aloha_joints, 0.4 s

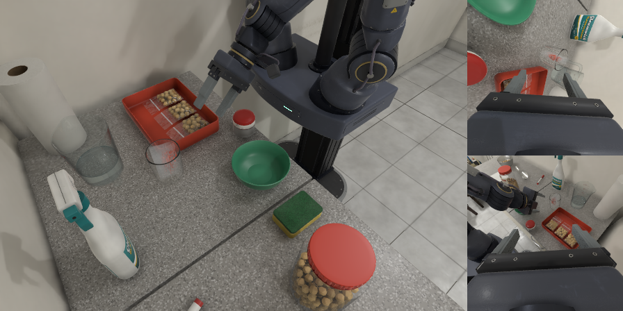R joints 16 -38 9 125 35 63 110, 293 -157 334, 55 60 -58, 74 -67 2, 110. L joints -52 23 -18 126 -90 33 25, 457 64 144, 72 3 -69, 69 9 72, 76. Torso joints 514. Camera 711 517 579, -37 -53 -77, -80 59 -2
[-0.907, 0.404, -0.321, 2.204, -1.573, 0.582, 0.432, 0.70, 0.286, -0.662, 0.156, 2.176, 0.616, 1.101, 1.912, 1.00, 0.514]

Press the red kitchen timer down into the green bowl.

[-1.054, 0.376, -0.246, 2.367, -1.556, 0.766, 0.100, 0.70, 0.286, -0.662, 0.156, 2.176, 0.616, 1.101, 1.912, 1.00, 0.514]
